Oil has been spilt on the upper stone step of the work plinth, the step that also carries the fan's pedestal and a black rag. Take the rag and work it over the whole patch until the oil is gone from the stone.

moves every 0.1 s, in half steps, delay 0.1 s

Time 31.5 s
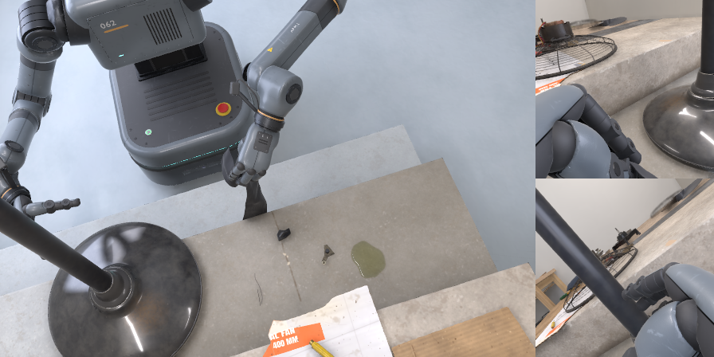C564 R358772355598518492493492401096t517487622i529606624m506607625r482607621e299805464 L451773381452587486506519598000t516461624i524450625m506453624r486457556e517736493

Re501500503 L552524520500490494500e500516539
L550524521503490493500e500514539
L548520520503490493500e499508536
L548520520502492494500e499506536
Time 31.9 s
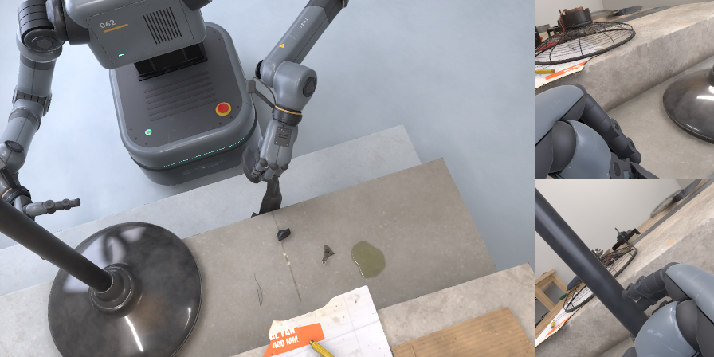C564 R357772355598518492493492401096t517487622i529606624m506607625r482607621e299804464 L463779385457589484500517598000t516461624i524450625m506453624r486457556e517740502

L545520522502492494500e498502538
L541516522502492494500e496498533
L537514521502494494500e496496528
L535512520502494494500e496494528
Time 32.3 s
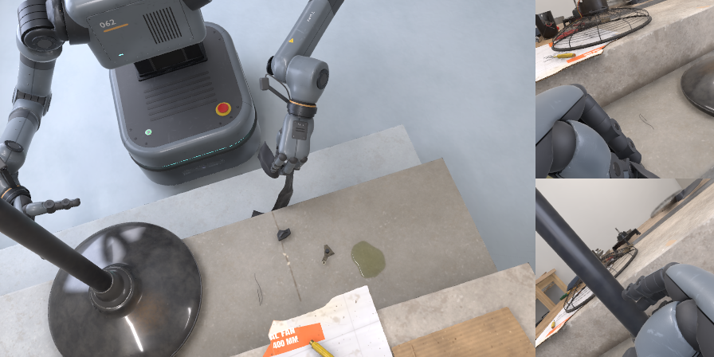C564 R358772355598518492493492401096t517487622i529606624m506607625r482607621e299804464 L473783390462591483494516598000t516461624i524450625m506453624r486457556e516741509

L531512518502494494500e496496526
L528510517501494496500e495496519
L525508514501496496500e496496516
L522508515501496496500e495498513
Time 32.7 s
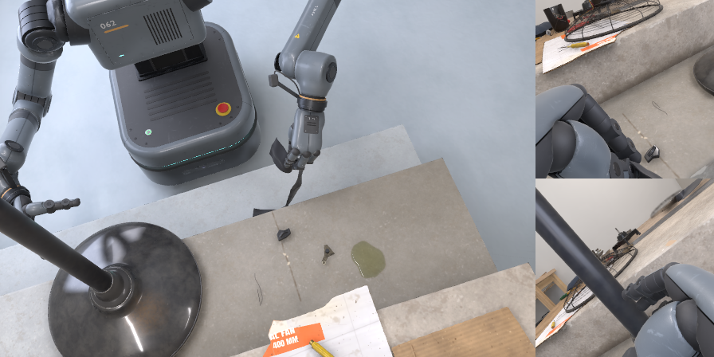C564 R358772355598518492493492401096t517487622i529606624m506607625r482607621e299805464 L480785394466592482491515598000t516461624i524450625m506453624r486457556e515740515

L520508514501496496500e496500516
L517506513
L515502510501498498500
L514504509503498497500
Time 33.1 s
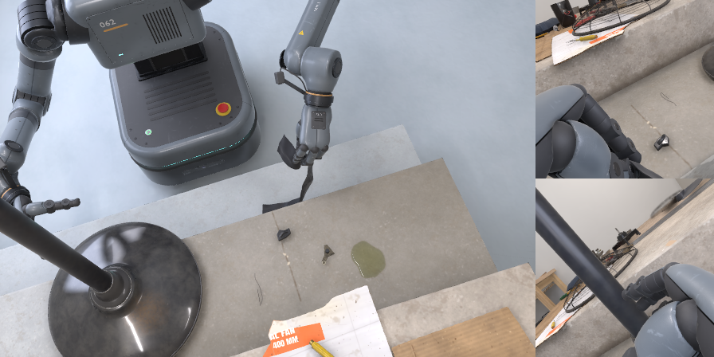C564 R358772355598518492493492401096t517487622i529606624m506607625r482607621e299804464 L485787397469593482488515598000t516461624i524450625m506453624r486457556e515740518

L510504506
L509502505501498498500
hold
L501500503
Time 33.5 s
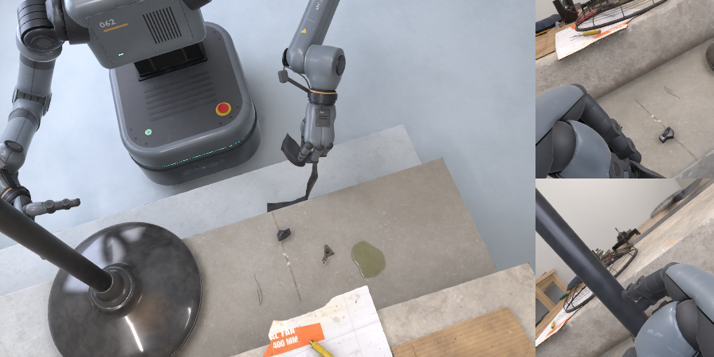C564 R357772355598518492493492401096t517487622i529606624m506607625r482607621e299804464 L488788399470594483487514598000t516461624i524450625m506453624r486457556e514740520

hold
hold
hold
hold
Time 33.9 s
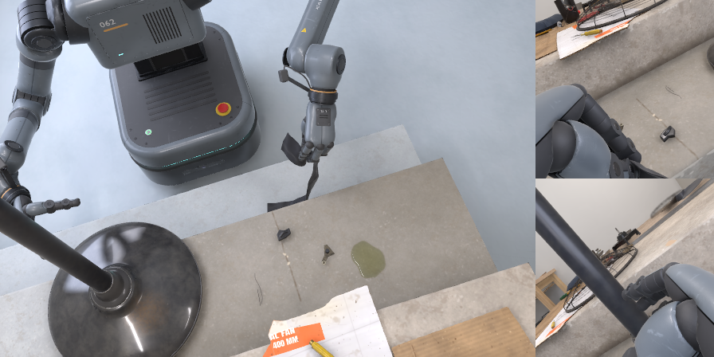C564 R358772355598518492493492401096t517487622i529606624m506607625r482607621e299804464 L488788399471594483487514598000t516461624i524450625m506453624r486457556e514740520

hold
hold
hold
hold
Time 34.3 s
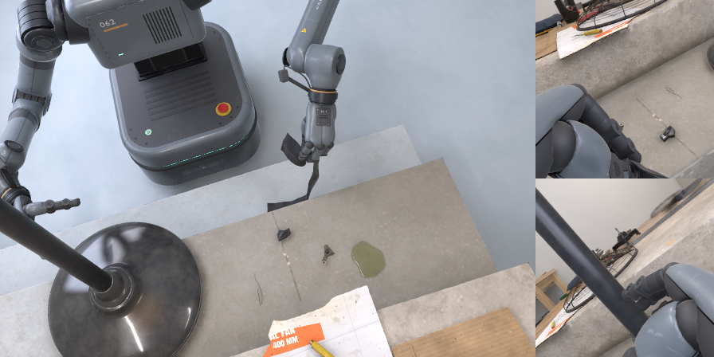C564 R358772355598518492493492401096t517487622i529606624m506607625r482607621e299804464 L488788399471594483487514598000t516461624i524450625m506453624r486457556e514740520

hold
hold
hold
hold
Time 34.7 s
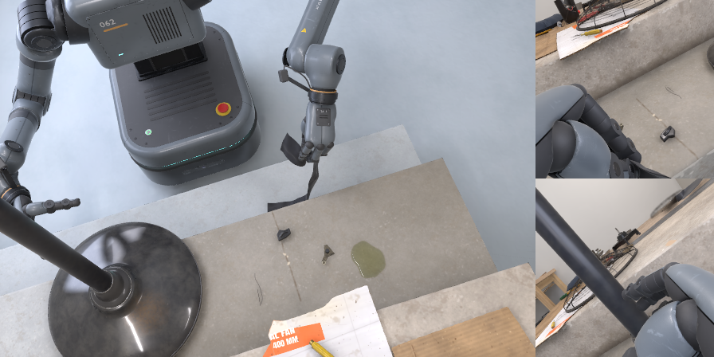C564 R358772355598518492493492401096t517487622i529606624m506607625r482607621e299804464 L488788399471594483487514598000t516461624i524450625m506453624r486457556e514740520

L513504501493498502500
L529510503484496502500
L545518504476494501500
L555522506471492502500
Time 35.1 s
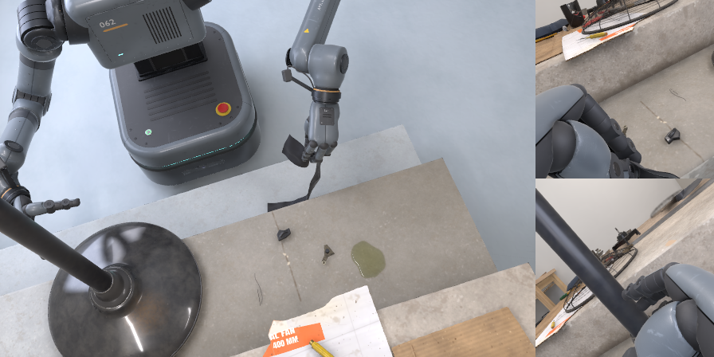C564 R357772355598518492493492401096t517487622i529606624m506607625r482607621e299804464 L491789399470593477485519597000t516461624i524450625m506453624r486457556e513744523

L561526504467490502500
L559528501466490504500
L556532489471492504500
L547534473476494501500
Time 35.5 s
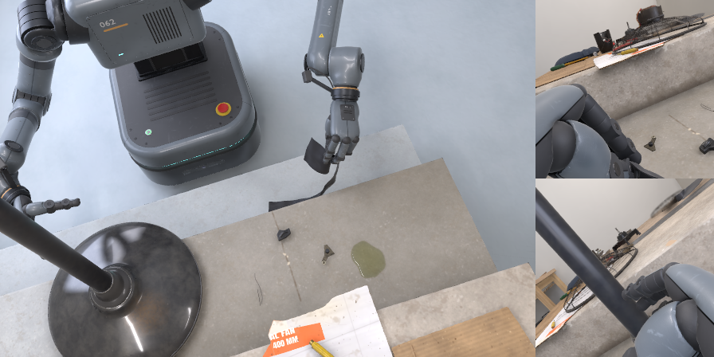C564 R358772355598518492493492401096t517487622i529606624m506607625r482607621e299804464 L503794399470584454479541589000t516461624i524451625m506453624r486457556e508757532

L533536453487496501500
R500500500 L524538436496498500500
L517536427498498499500
L511530425499496497500
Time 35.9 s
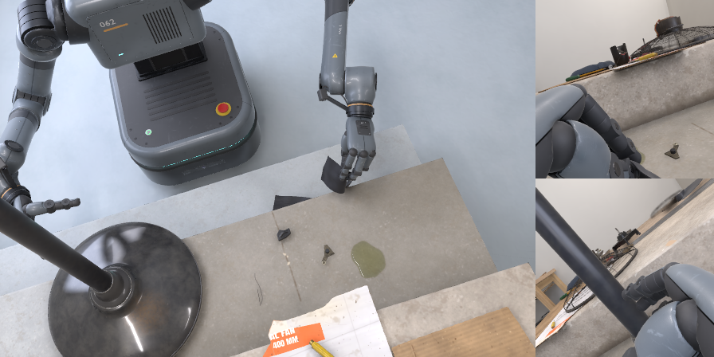C564 R358772355598518492493492401096t517487622i529606624m506607625r482607621e299804464 L511802389471578444476550583000t516461624i524451625m506453624r486457556e509765524

L510522424501490498500
L511516425500484500500
L511514427498482499500
L510510429498482499500
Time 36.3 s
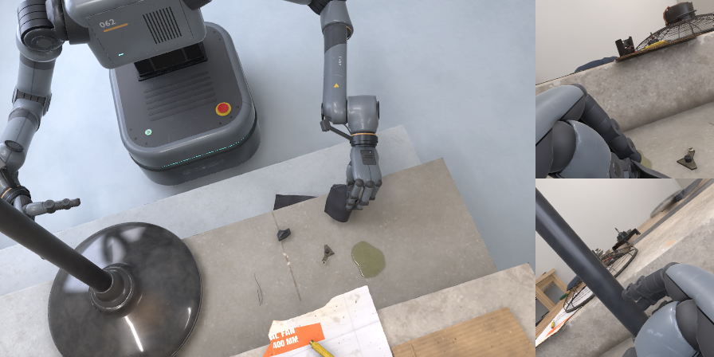C564 R358772355598518492493492401096t517487622i529606624m506607625r482607621e299804464 L514807373474578443471551581000t516461624i524451625m506453624r486457556e505781508

L509508442498486499500
L508506458499488497500
L504504478
hold
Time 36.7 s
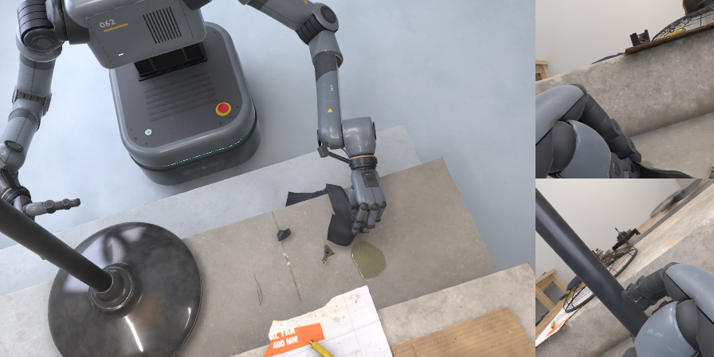C564 R358772355598518492493492401096t517487622i529606624m506607625r482607621e299804464 L516810360481577440463552578000t516461624i524450625m506453624r486457556e497791495

hold
hold
hold
hold
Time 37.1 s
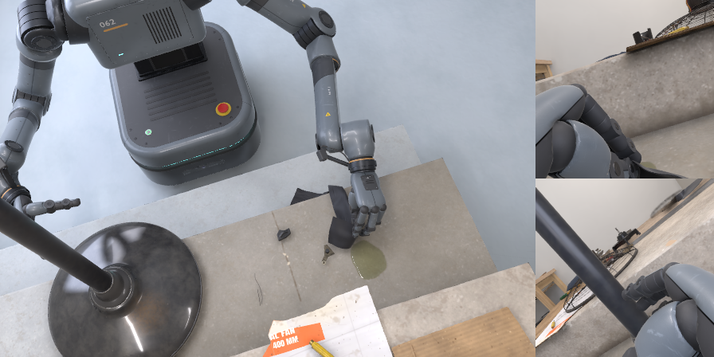C564 R358772355598518492493492401096t517487622i529606624m506607625r482607621e299804464 L516810359482577439463552577000t516461624i524450625m506453624r486457556e496792494

hold
L510502485500496500500
L520508465500492500500
L526512454500488500500
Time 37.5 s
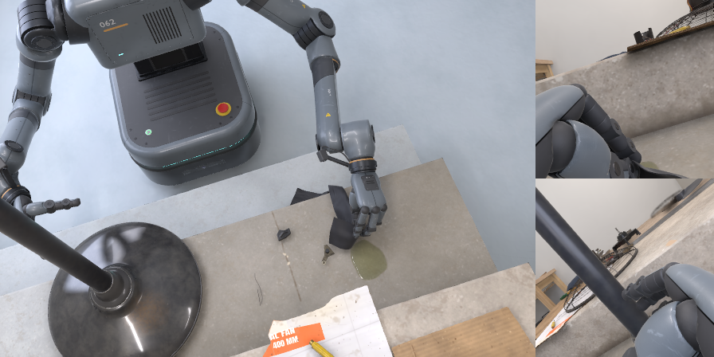C564 R358772355598518492493492401096t517487622i529606624m506607625r482607621e299804464 L517810358483577439462552577000t516461624i524450625m506453624r486457556e496793492

L527518452500486500500
L523526455
L517534461
L514536465
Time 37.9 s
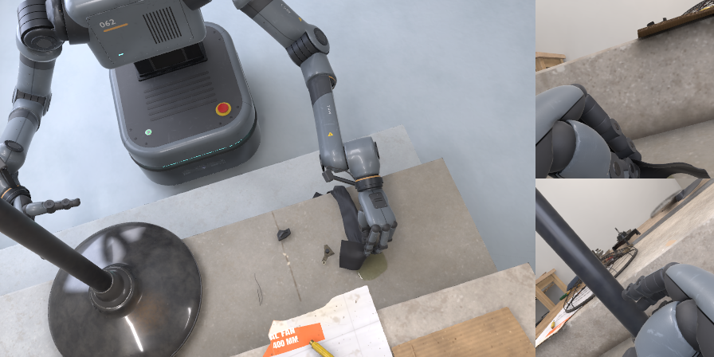C564 R358772355598518492493492401096t517487622i529606624m506607625r482607621e299804464 L521813349486577438456551574000t516461624i524450625m506453623r486457556e491794480

L510534463
L512520457
L514508452
L515502450
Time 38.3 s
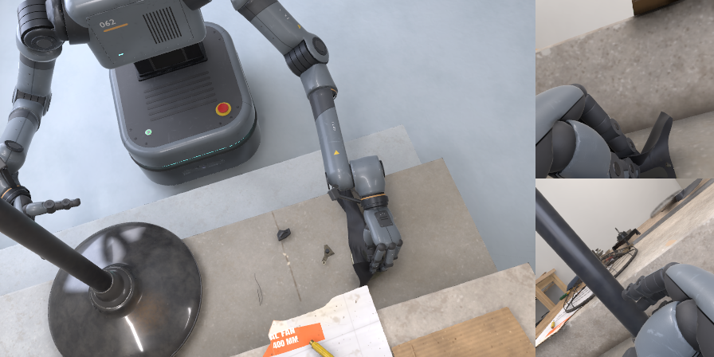C564 R358772355598518492493492401096t517487622i529606624m506607625r482607621e299804464 L524821340487578438456551574000t516461624i524450625m506453623r486457556e491790470

L515502450
L513502456
L512500464
L510500478
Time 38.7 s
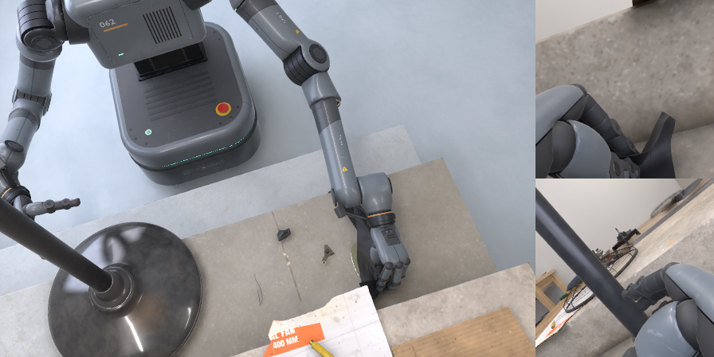C564 R358772355598518492493492401096t517487622i529606624m506607625r482607621e299804464 L527821329487577438456552574000t516461624i524450625m506453623r486457556e490779457

L509500493500498500500
hold
hold
hold
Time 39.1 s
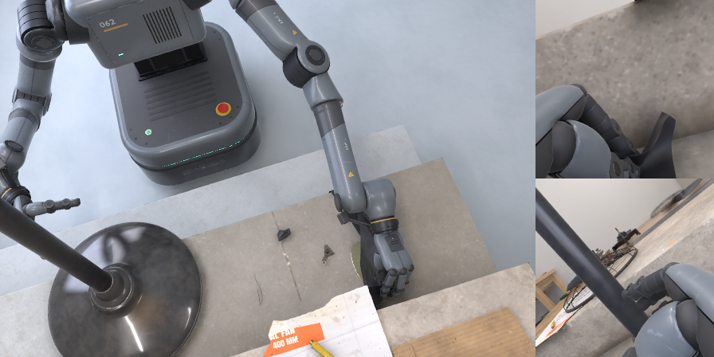C564 R358772355598518492493492401096t517487622i529606624m506607625r482607621e299804464 L529821325487577438456552573000t516461624i524450625m506453623r486457556e490773452

hold
hold
hold
hold
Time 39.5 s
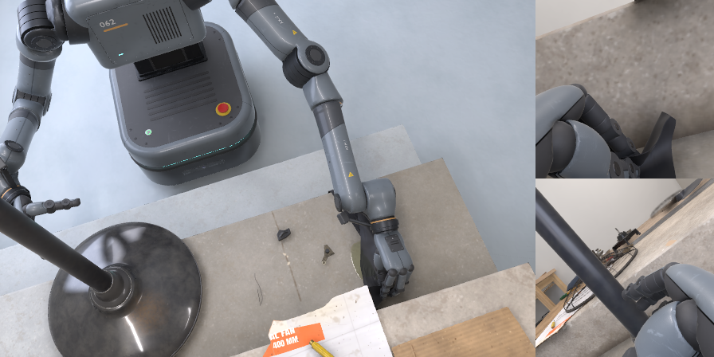C564 R358772355598518492493492401096t517487622i529606624m506607625r482607621e299804464 L529821325487577438456552573000t516461624i524450625m506453623r486457556e490773452

hold
hold
hold
hold
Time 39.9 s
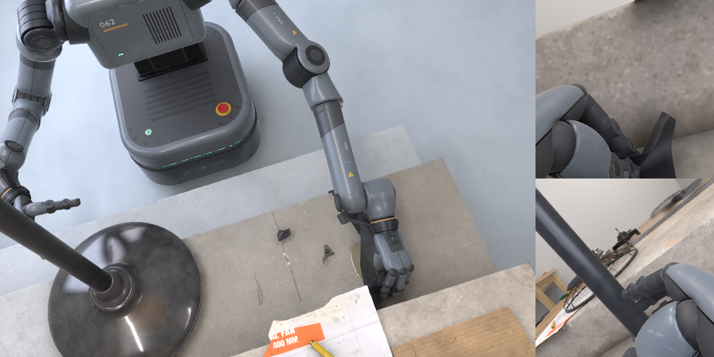C564 R358772355598518492493492401096t517487622i529606624m506607625r482607621e299804464 L529821325487577438456552573000t516461624i524450625m506453623r486457556e490773452

hold
hold
hold
hold
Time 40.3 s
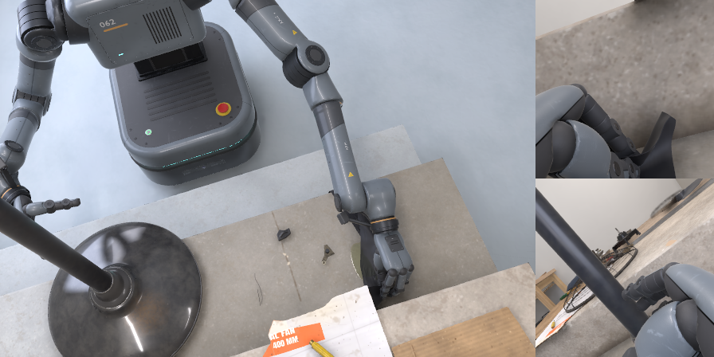C564 R358772355598518492493492401096t517487622i529606624m506607625r482607621e299804464 L529821325487577438456552573000t516460624i524450625m506453623r486457556e490773452

hold
hold
hold
hold
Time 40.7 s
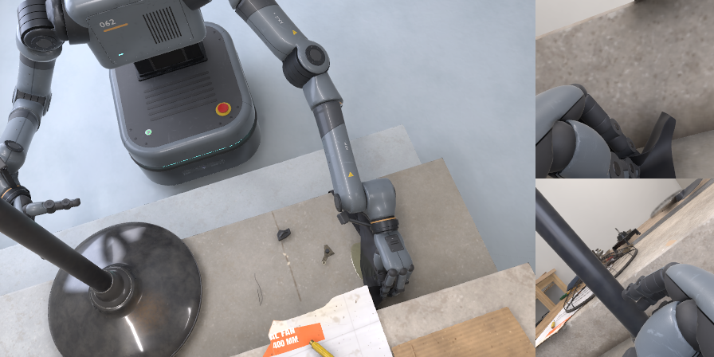C564 R358772355598518492493492401096t517487622i529606624m506607625r482607621e299804464 L529821325487577438456552573000t516460624i524450625m506453623r486457556e490773452

hold
hold
hold
hold
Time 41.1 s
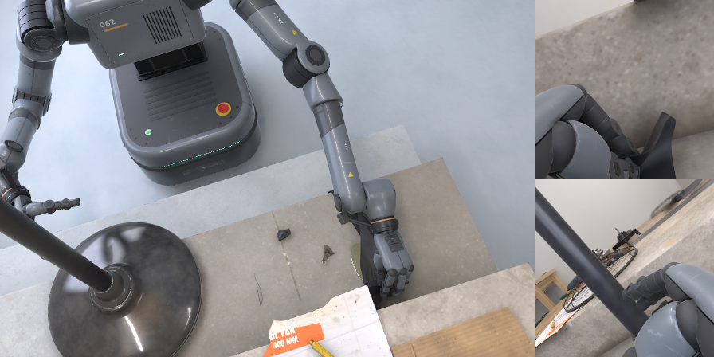C564 R358772355598518492493492401096t517487622i529606624m506607625r482607621e299804464 L529821325487577438456552573000t516460624i524450625m506453623r486457556e490773452

hold
hold
hold
hold
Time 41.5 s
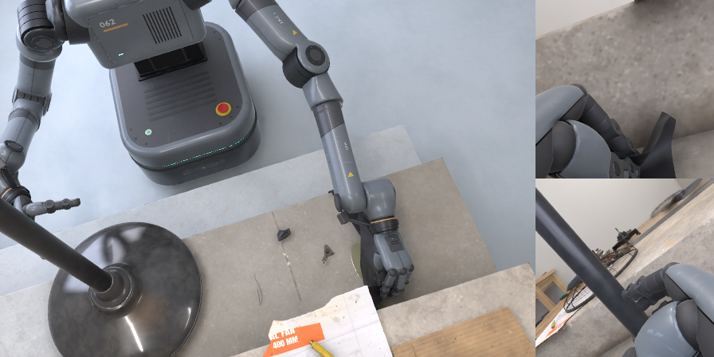C564 R358772355598518492493492401096t517487622i529606624m506607625r482607621e299804464 L529821325487577438456552573000t516460624i524450625m506453623r486457556e490773452

hold
hold
hold
hold
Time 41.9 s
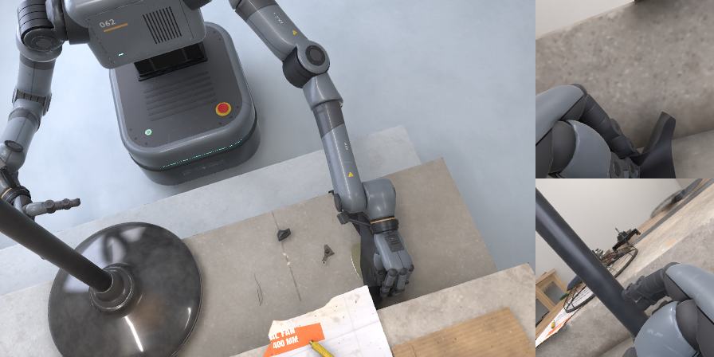C564 R358772355598518492493492401096t517487622i529606624m506607625r482607621e299804464 L529821325487577438456552573000t516461624i524450625m506453623r486457556e490773452

hold
hold
L495502518
L489504539
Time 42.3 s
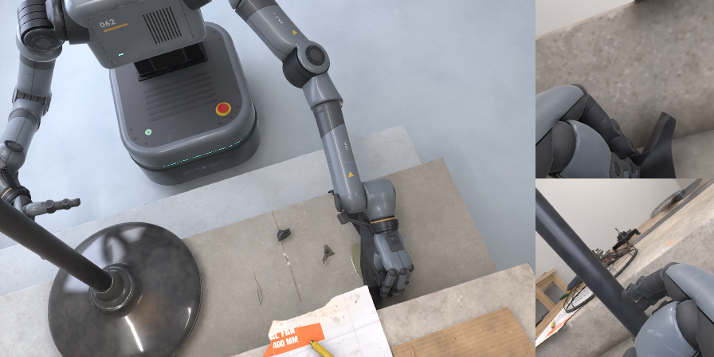C564 R358772355598518492493492401096t517487622i529606624m506607625r482607621e299804464 L529821325487577438456552573000t516460624i524450625m506453623r486457556e490773452

L488502553
L481502555
L469500548
L459500534
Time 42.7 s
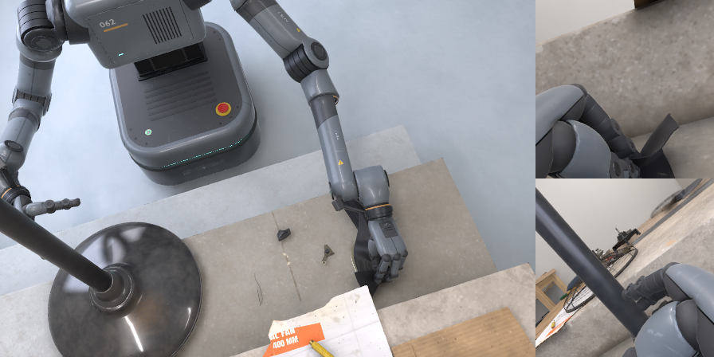C564 R358772355598518492493492401096t517487622i529606624m506607625r482607621e299804464 L526821335487578438456551573000t516460624i524450625m506453623r486457556e490787466

L465500497
L476500461
L496502443
R500500500 L515500444
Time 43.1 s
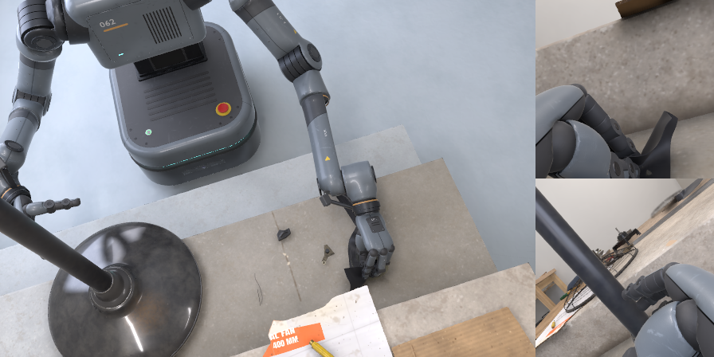C564 R358772355598518492493492401096t517487622i529606624m506607625r482607621e299804464 L519821336487577438456551573000t516460624i524450625m506453623r486457556e486792467

L533500463
L544500487500500500500
L535500522
R500500500 L516502549
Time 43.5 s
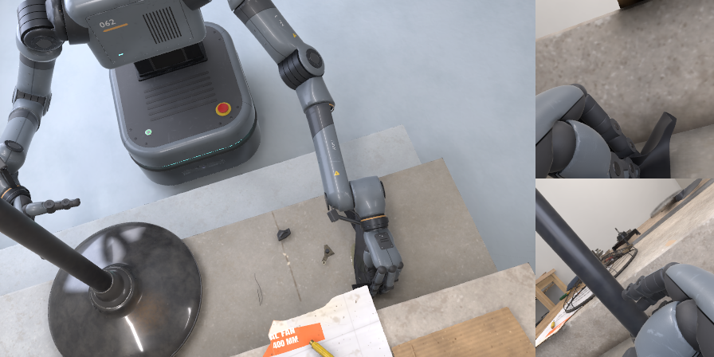C564 R357772355598518492493492401096t517487622i529606624m506607625r482607621e299804464 L524821327487577438456552574000t516460624i524450625m506453623r486457556e488781456

L491502557
L476500551
L462500526
L458500497
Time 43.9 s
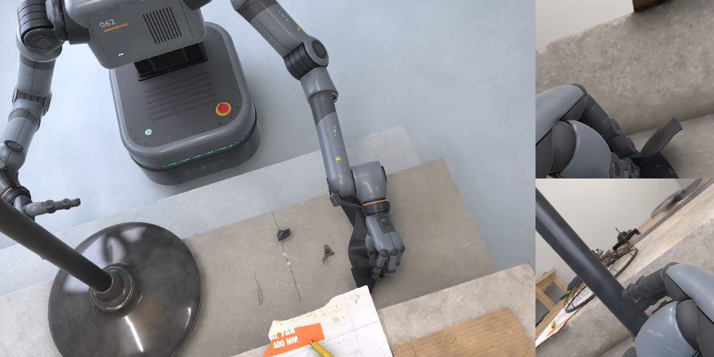C564 R358772355598518492493492401096t517487622i529606624m506607625r482607621e299804464 L525821337487577438456551573000t516460624i524450625m506453623r486457556e490790469

R500500500 L474500467
L495500447
L512500440
L523496447
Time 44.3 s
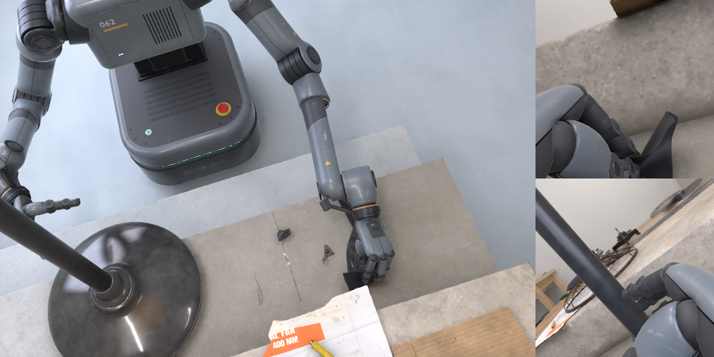C564 R358772355598518492493492401096t517487622i529606624m506607625r482607621e299804464 L519821332487577438456551574000t516460624i524450625m506453623r486457556e486790464

L525478462
L520460476
L513448488
L507444494
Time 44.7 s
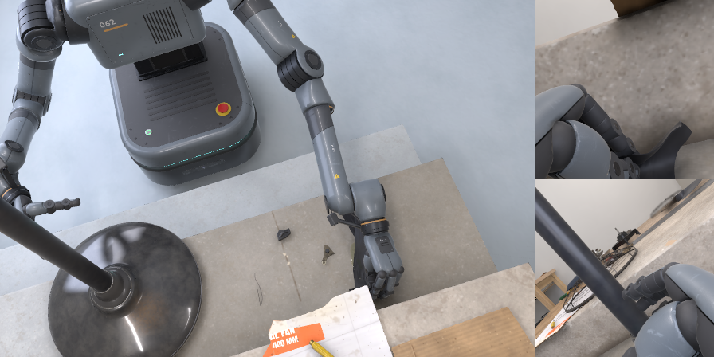C564 R358772355598518492493492401096t517487622i529606624m506607625r482607621e299804464 L523817323487577438456552574000t516460624i524450625m506453623r486457556e487779453

L505440498
L505436498
L503434499
L503428499e521486506
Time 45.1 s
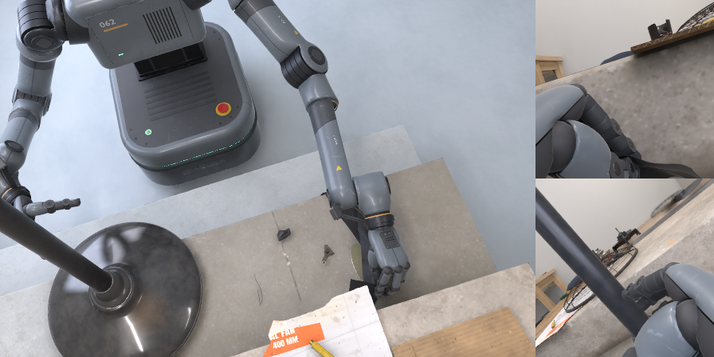C564 R358772355598518492493492401096t517487622i529606624m506607625r482607621e299804464 L525804323487577438456551574000t516460624i524450625m506453623r486457556e490777454

L503424499e522480504
L501422498e518478503
L501420498
L502420501
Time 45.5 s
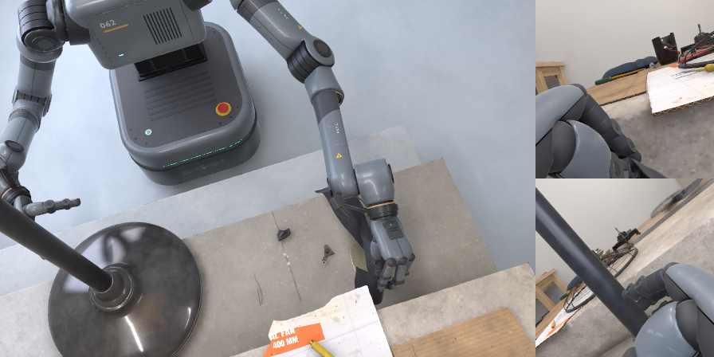C564 R358772355598518492493492401096t517487622i529606624m506607625r482607621e299805464 L525790322487577438456551573000t516460624i524450625m506453623r486457556e494773455

L500418500
L503420499
L501418498
L503418499
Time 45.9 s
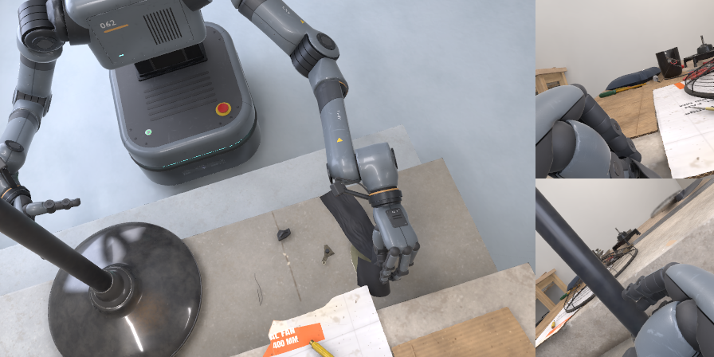C564 R358772355598518492493492401096t517487622i529606624m506607625r482607621e299805464 L526770322487577438456552573000t516460624i524450625m506453623r486457556e496767454

L503420499
L502420501
L502420501
L503418499
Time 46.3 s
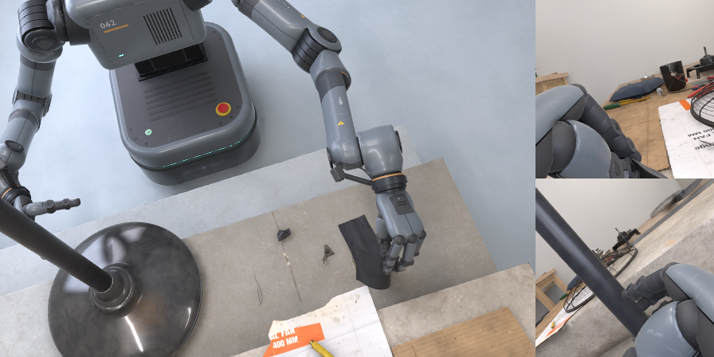C564 R358772355598518492493492401096t517487622i529606624m506607625r482607621e299805464 L526753322487577438456551573000t516460624i524450625m506453623r486457556e497759451

L501420498
L500422500
L500436500
L503452499
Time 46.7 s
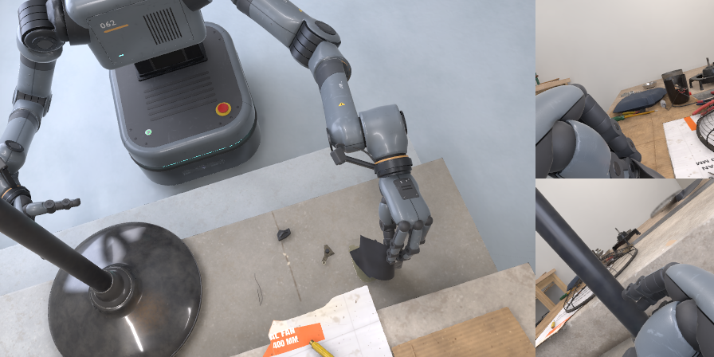C564 R358772355598518492493492401096t517487622i529606624m506607625r482607621e299805464 L526735322487577438456551574000t516460624i524450625m506453623r486457556e497749447

L503474499
hold
hold
hold
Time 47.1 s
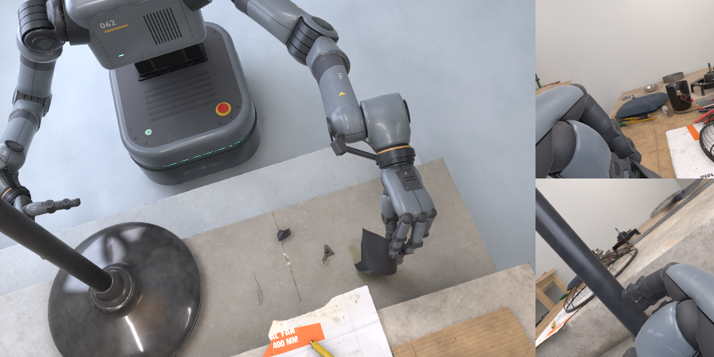C564 R358772355598518492493492401096t517487622i529606624m506607625r482607621e299805464 L526728322487577438456551574000t516460624i524450625m506453623r486457556e495744445

hold
hold
hold
hold
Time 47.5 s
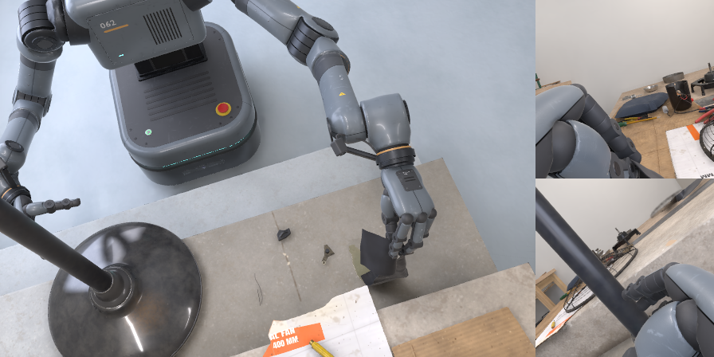C564 R358772355598518492493492401096t517487622i529606624m506607625r482607621e299805464 L526729321487577438456551574000t516460624i524450625m506453623r486457556e496745445

hold
hold
hold
hold
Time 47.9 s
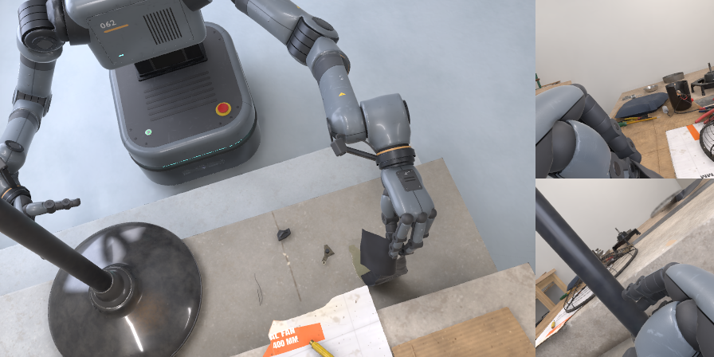C564 R358772355598518492493492401096t517487622i529606624m506607625r482607621e299805464 L526729321487577438456551574000t516460624i524450625m506453623r486457556e496745445

hold
hold
hold
hold
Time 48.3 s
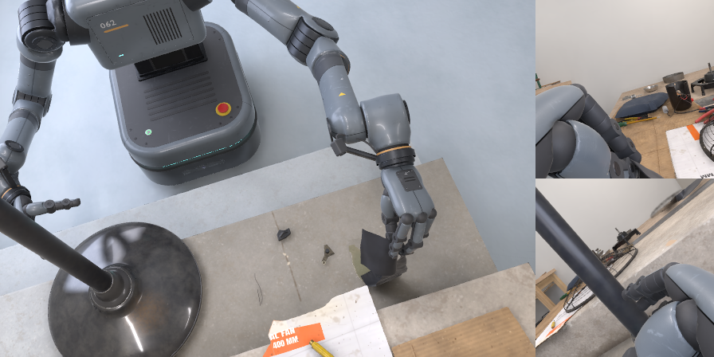C564 R358772355598518492493492401096t517487622i529606624m506607625r482607621e299805464 L526729321487577438456551574000t516460624i524450625m506453623r486457556e496745445

hold
hold
hold
hold
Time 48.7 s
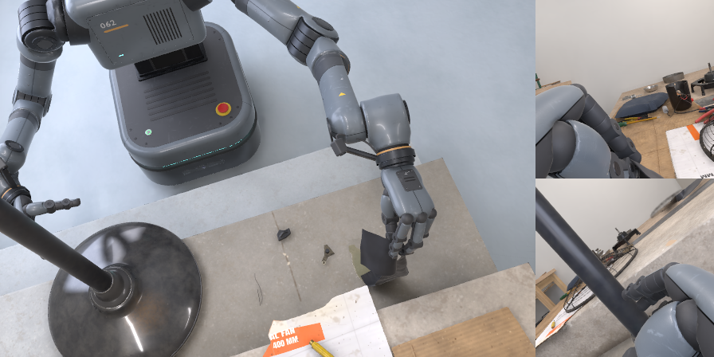C564 R358772355598518492493492401096t517487622i529606624m506607625r482607621e299805464 L526729321487577438456551574000t516460624i524450625m506453623r486457556e496745445

hold
hold
L500520500
L500544500
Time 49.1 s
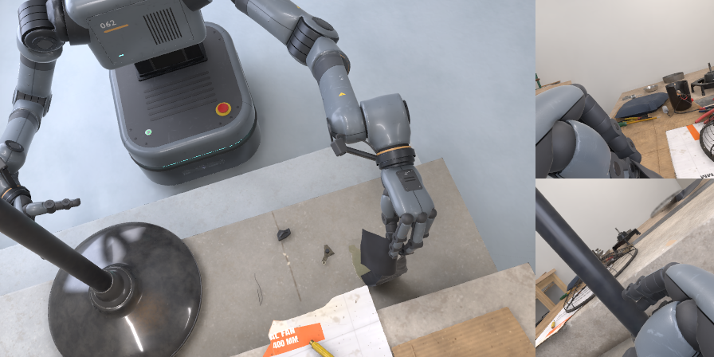C564 R358772355598518492493492401096t517487622i529606624m506607625r482607621e299805464 L526729321487577438456551574000t516460624i524450625m506453623r486457556e496745445

L500572500e512540520
L498590499
L499602497
L499606497
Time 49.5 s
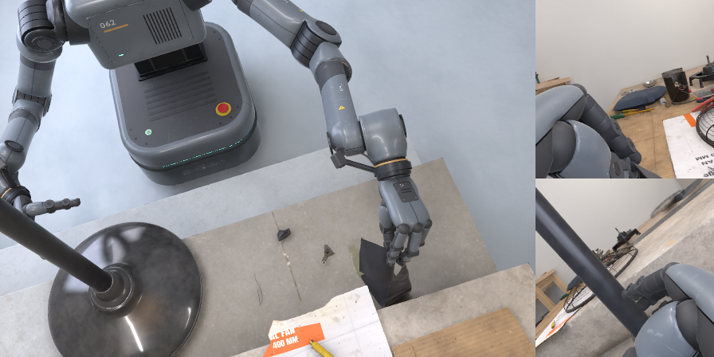C564 R358772355598518492493492401096t517487622i529606624m506607625r482607621e299804464 L526743321487577438456552573000t516460624i524450625m506453623r486457556e497753449

L499606502
L499606504
L496604509
L492600514
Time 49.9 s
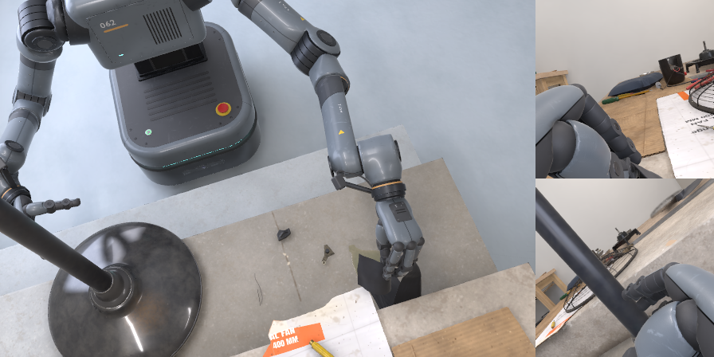C564 R358772355598518492493492401096t517487622i529606624m506607625r482607621e299804464 L526763321487577438456552573000t516460624i524450625m506453623r486457556e496765453

L493596519
L491594522
L490594526
L489590528
